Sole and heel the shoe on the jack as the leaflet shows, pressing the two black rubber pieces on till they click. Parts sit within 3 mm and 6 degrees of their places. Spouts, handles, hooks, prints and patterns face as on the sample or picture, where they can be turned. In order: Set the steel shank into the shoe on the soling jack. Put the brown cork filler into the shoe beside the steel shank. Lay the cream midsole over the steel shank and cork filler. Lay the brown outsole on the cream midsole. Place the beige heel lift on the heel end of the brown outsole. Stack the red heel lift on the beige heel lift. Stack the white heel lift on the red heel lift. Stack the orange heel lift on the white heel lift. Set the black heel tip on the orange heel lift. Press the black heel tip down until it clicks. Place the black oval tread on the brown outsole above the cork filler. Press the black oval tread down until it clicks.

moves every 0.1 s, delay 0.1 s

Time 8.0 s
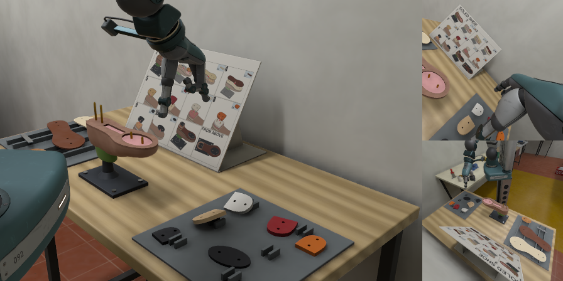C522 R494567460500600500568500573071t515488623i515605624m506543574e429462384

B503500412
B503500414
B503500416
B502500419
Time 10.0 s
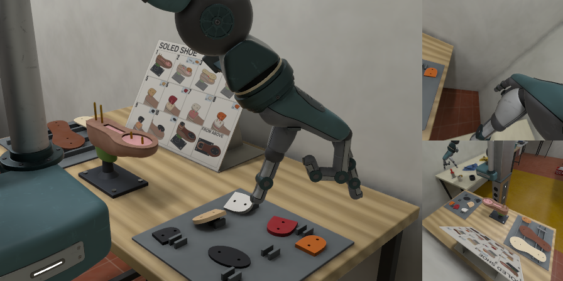C522 R528567379500600500600500508071t515488623i515605624m506543574e428462367

B479500501
B473500502
B467500502
B461500502
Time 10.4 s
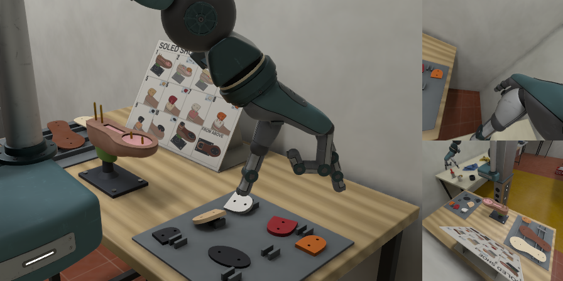C522 R522567386500600500600500508071t515488623i515605624m506543574e422462376

B455500502
B450500502
B445500502
B441500501
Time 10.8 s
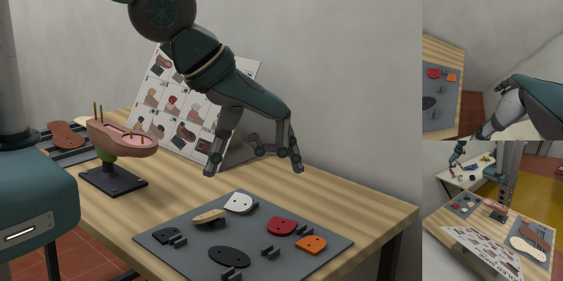C522 R510567401500600500600500509071t515488623i515605624m506543574e409462391

B437500501
B433500501
B429500502
B427500502
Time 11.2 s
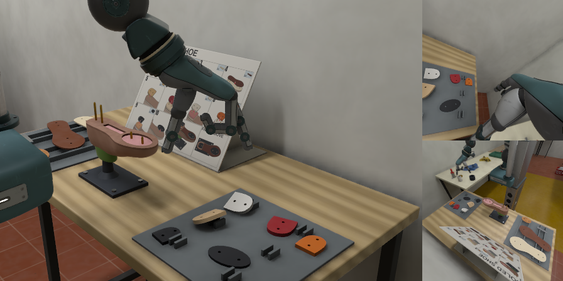C522 R494567422500600500600500509071t515488623i515605624m506543574e392462412

B425500502
B423500501
B422500501
B421500502
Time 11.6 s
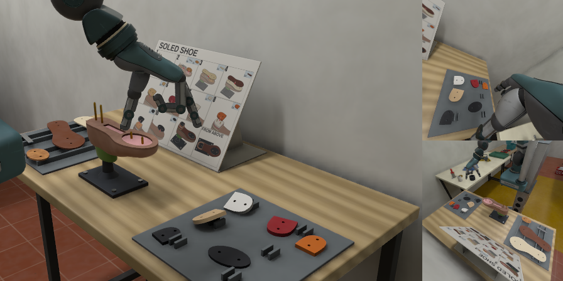C522 R474567446500600500600500509071t515488623i515605624m506543574e372462436

B422500502
B422500502
B424500502
B425500502
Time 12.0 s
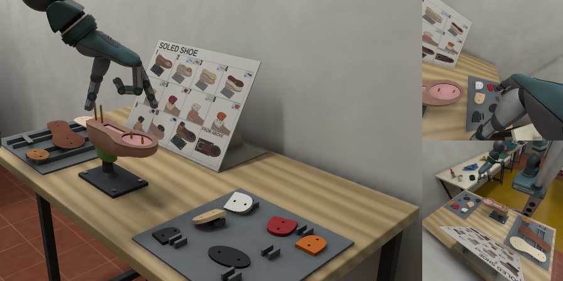C522 R454567472500600500600500510071t515488623i515605624m506543574e352462461

B428500501
B430500501
B434500501
B438500502
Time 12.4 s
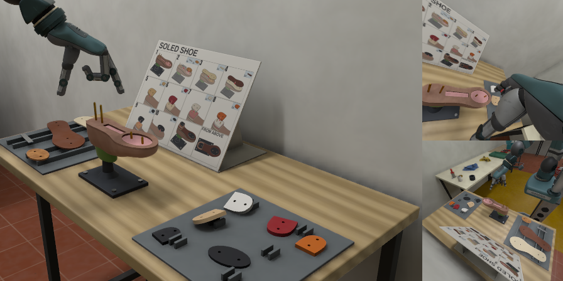C522 R435567495500600500599500510071t515488623i515605624m506543574e334462483

B442500501
B446500501
B451500501
B456500501
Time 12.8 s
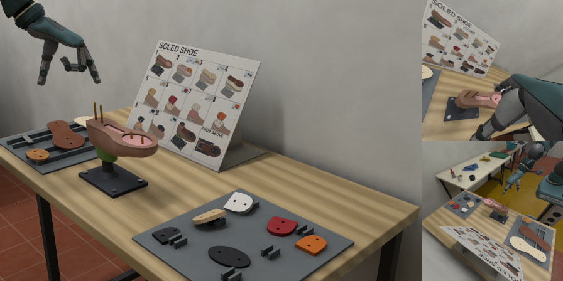C522 R419567513500600500599500510071t515488623i515605624m506543574e319462500

B462500501
B469500501
B475500501
B481500500
